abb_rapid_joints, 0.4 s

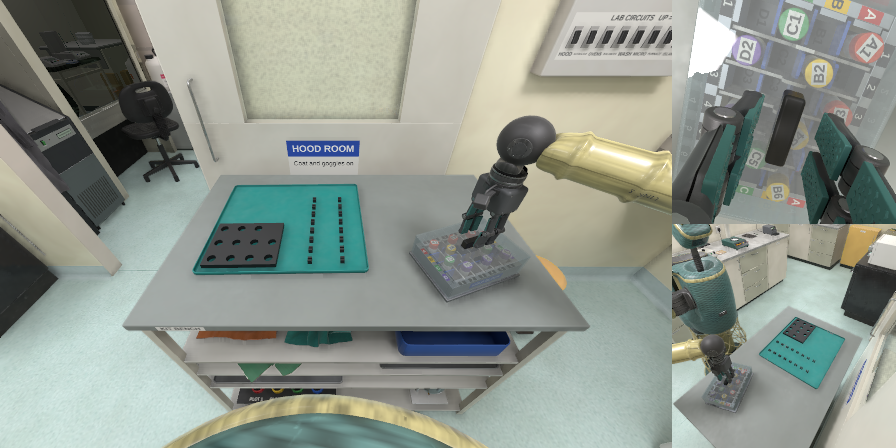R joints 104 57 86 118 101 94 -60, 640 -240 126, 0 0 -100, 86 51 0, 40. Torso joints 558. Head 11 42. Camera 133 14 554, 73 14 -66, 19 -98 0
MoveAbsJ [104.0,57.3,86.5,117.8,100.5,93.5,-60.1], vmax, fine, tool0;
g_MoveTo 39.8;
Set_torso [558.0];
Set_head [10.7,41.6];

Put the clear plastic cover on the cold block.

MoveAbsJ [108.9,56.1,90.1,115.8,106.4,99.3,-59.7], vmax, fine, tool0;
Set_head [10.8,41.6];
